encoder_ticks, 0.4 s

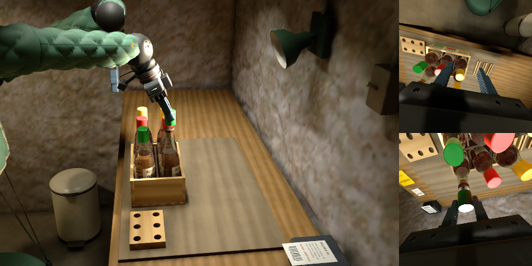R joints -29 130 40 117 101 -64 57, 731 -315 304, 42 -3 -91, 7 100 0, 33. L joints 114 16 -83 105 -65 96 -92, 583 -147 344, 0 0 -100, 7 100 0, 56. Torso joints 521. Camera 582 -1369 756, 20 88 -43, 98 -21 3
1719,3525,2505,3375,3195,1321,2701,33,3343,2225,1099,3239,1309,3141,999,56,521

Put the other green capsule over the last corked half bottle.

1720,3525,2504,3379,3195,1322,2704,30,3343,2225,1099,3240,1309,3140,999,56,521
